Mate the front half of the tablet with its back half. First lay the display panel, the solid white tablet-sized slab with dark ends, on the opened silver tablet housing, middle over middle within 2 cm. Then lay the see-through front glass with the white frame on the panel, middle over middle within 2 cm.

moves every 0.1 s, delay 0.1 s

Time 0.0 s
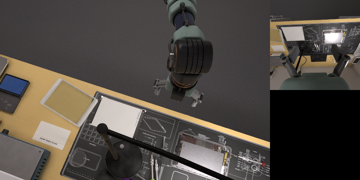C567 R526674316500600500595500468096e529640389

hold
R492501502499500500500
R480504506497501501496
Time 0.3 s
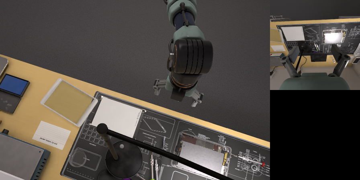C567 R526674317500600499595500468096e528640390

R466507510495502502500
R457508513493503503497
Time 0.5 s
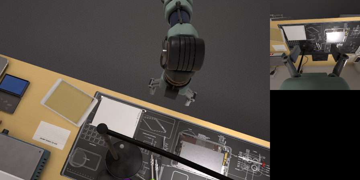C567 R519676318499600496594500466092e526642393

R449509514492503504500
R448510515492503504500
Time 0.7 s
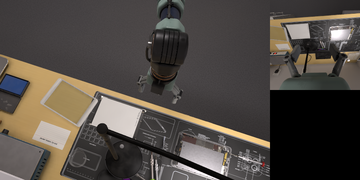C567 R508677321496599490593500464089e523645398

R449509514492503503497
R449509514492503504494
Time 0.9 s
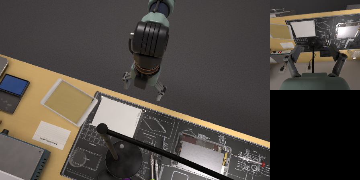C567 R498679324494599484593499462086e520648403

R449509514493503504500
R449510515494503504500
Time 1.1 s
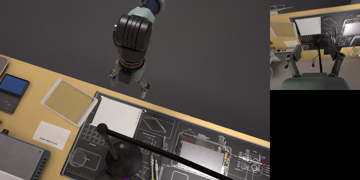C567 R487681327492598480592500460083e517649407

R449509514494503503500
R450509514495503503495
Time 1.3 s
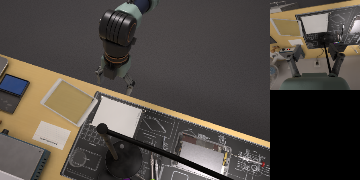C567 R476683330490596476591499459083e514650410

R448509515495503503500
R449509515496503503497
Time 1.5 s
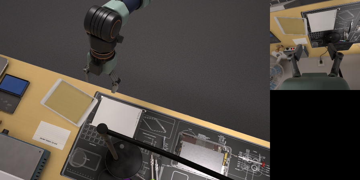C567 R465685333487595473590499457078e511650412

R449509515497503502500
R448509514498503502500
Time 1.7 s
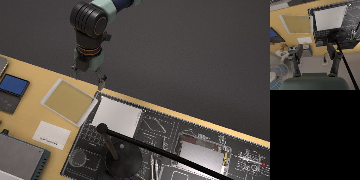C567 R455687336486595471589499455075e508650413

R448509514498503502497
R450509514498504502495
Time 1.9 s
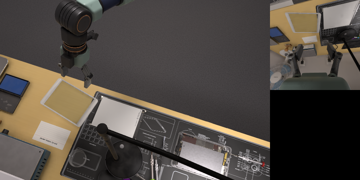C567 R444689339484594470588500453072e503648413

R449509515498504502500
R450508514498503502500
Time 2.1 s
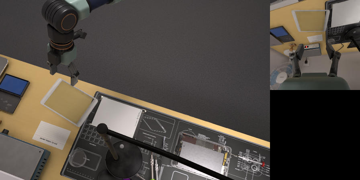C567 R433691342483593469587500451070e498646413

R462506511
R481503505
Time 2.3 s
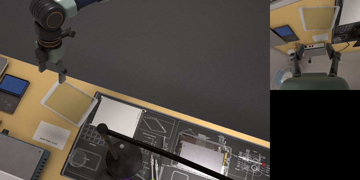C567 R424693345481593468586500450070e493644412

hold
hold
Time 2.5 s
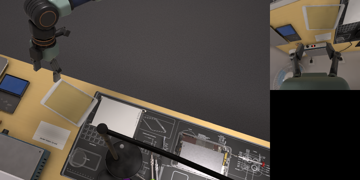C567 R423693345481593468586500450070e493644412

R500499499500501500500
hold
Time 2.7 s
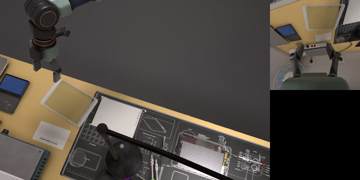C567 R423693345481593468586500449070e493644412

B501501500
B509504500
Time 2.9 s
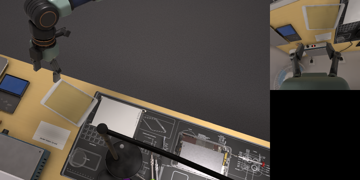C567 R423693345481593468586500449070e493643412

R501500500 B523510500
B537517500
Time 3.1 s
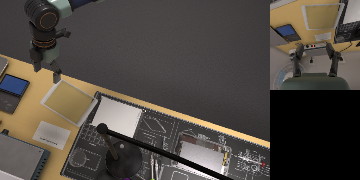C567 R423693341481593468586500449070e493644408

B546521500
B548522500
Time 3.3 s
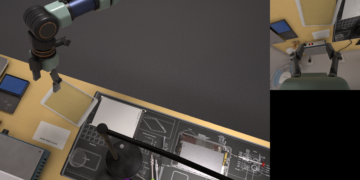C567 R425693330481593468586500449070e494644398

B543520500
B531514501
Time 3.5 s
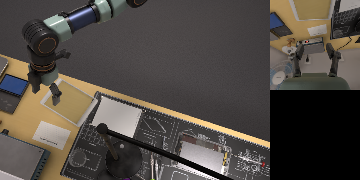C567 R426693319481593468586500449070e495644387

B515507500
hold
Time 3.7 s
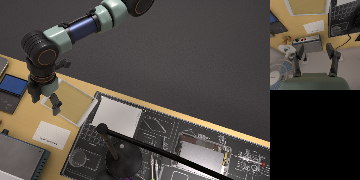C567 R426693314481593468586500449070e496644383

hold
hold
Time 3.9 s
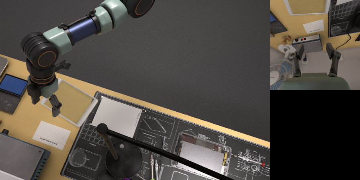C567 R426693316481593468586500449070e496644383

hold
hold
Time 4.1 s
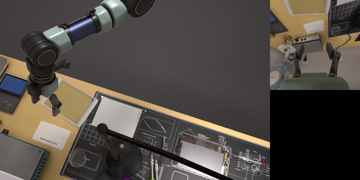C567 R426693316481593468586500449070e496644383

hold
R500501500
R500505500e500505500
R500511500e500512500
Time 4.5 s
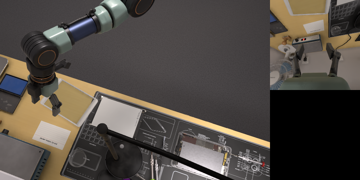C567 R426693316481593468586500449070e496644383

R500518500e500519500
R500523500e500521500
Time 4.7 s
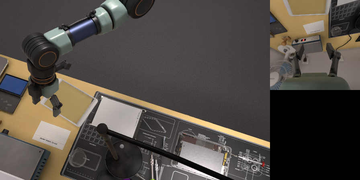C567 R426696316481593468586500449070e496648383

R500527500e500522500
R500525500e500521500
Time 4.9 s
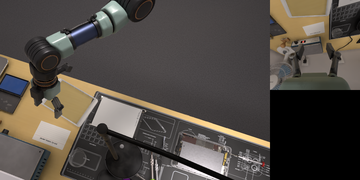C567 R426702316481593468586500449070e496653383

R500523500e500521500
R500520500e500521500
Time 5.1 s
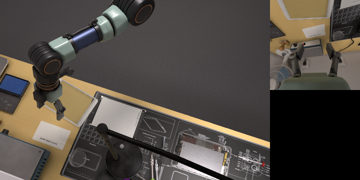C567 R426707316481593468586500449070e496657383

R500520500e500522500
R500522500e500522500
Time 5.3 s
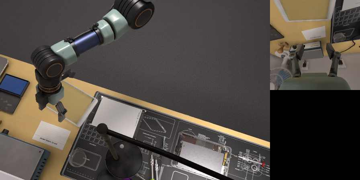C567 R426711316481593468586500449070e496661383

R500522500e500522500
R500522500e500522500
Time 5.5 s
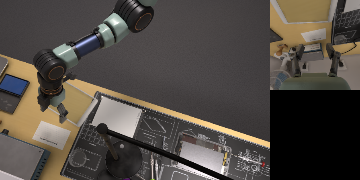C567 R426716316481593468586500449070e496666383

R500522500e500523500
R500521500e500522500
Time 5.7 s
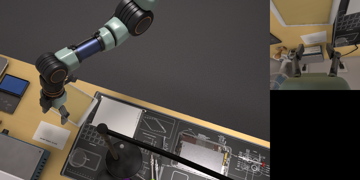C567 R426721316481593468586500449070e496671383

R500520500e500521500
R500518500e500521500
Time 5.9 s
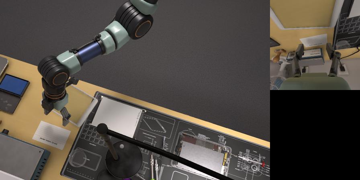C567 R426725316481593468586500449070e496675383

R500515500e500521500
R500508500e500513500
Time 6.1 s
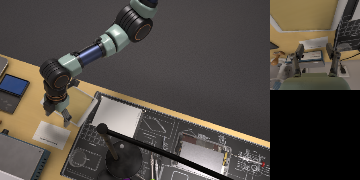C567 R426729316481593468586500449070e496680383

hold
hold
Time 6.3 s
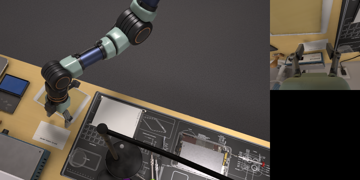C567 R426730316481593468586500449070e496681383

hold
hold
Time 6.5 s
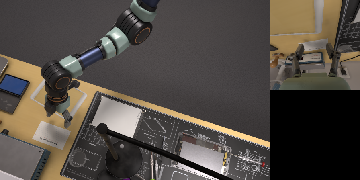C567 R426730316481593468586500449070e496681383

R499501501
R494501504
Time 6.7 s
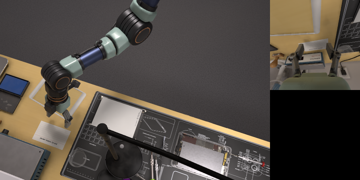C567 R426730316481593468586500449070e496681383

R486500508
R479500511
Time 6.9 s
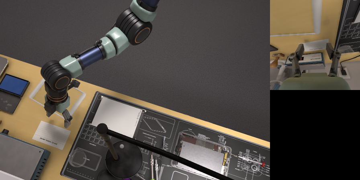C567 R425730317481593468586500449070e494680383

R475500513500499500500
R473501515
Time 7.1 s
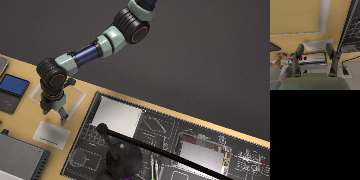C567 R420730319481593468586500449070e491678384

R474500515
R484500510
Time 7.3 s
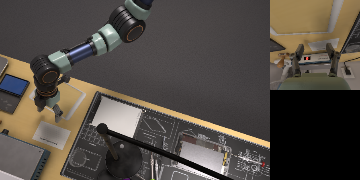C567 R414730322482593468586500450070e487676384

R494500504
hold
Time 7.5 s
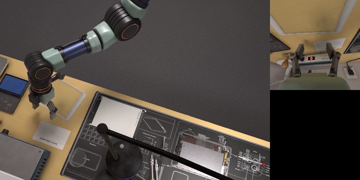C567 R411730324482593468586500450070e486676384

hold
R500513500500499501500
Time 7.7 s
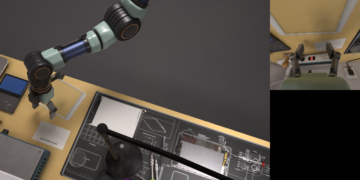C567 R411730324482593468586500450070e486676384

R500526499
R500524500
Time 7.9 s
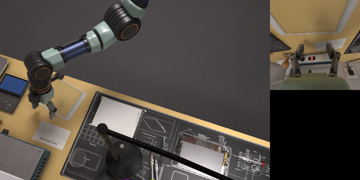C567 R411734324481593468587500450070e486675384

R500513500
R501505502
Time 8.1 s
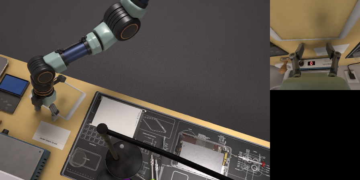C567 R411738324481593468587500451070e486675384

R502502505
R505502512
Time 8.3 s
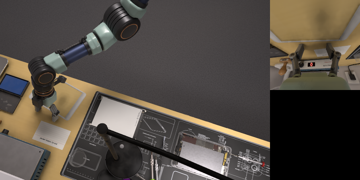C567 R411739324481593467587500451071e486676384

R508502519500500500500
R509502523
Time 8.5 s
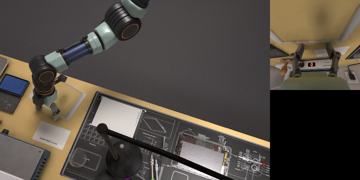C567 R412739327481593467587500450071e489678387

R509502524
R509502524
